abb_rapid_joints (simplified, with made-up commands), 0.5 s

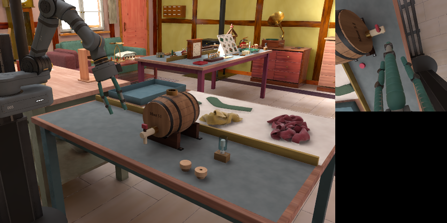R joints -83 64 20 115 -8 27 -11, 487 291 985, 35 11 -93, 40 -91 4, 66. Torso joints 767. Base. Camera 1405 -520 1382, -59 74 -32, 78 63 0
MoveAbsJ [-82.9,64.3,20.4,115.2,-8.1,26.6,-11.1], v10, fine, tool0;
g_MoveTo 66.3;
Set_torso [766.9];
Set_base [0.0,0.0,0.0];

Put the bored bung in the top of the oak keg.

MoveAbsJ [-83.0,64.2,20.5,115.0,-8.3,26.7,-10.8], v400, fine, tool0;
Set_base [150.3,-2.4,0.0];
